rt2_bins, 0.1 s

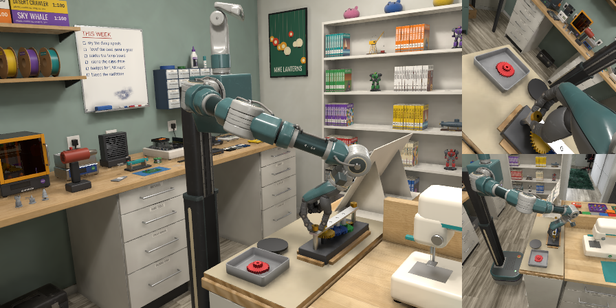R 544 -229 116, -1 0 -100, -99 -16 1, 13, tips 14 33 124, 24 61 126, 6 61 125, -10 40 63, -21 40 57. Base. Camera 991 -1192 550, -60 78 -20, 80 60 -5

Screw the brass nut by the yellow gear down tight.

0 128 128 128 128 128 89 255 128 128 128 128 128 128 128 128 128 128 128 128 128 128 128 128 128 128
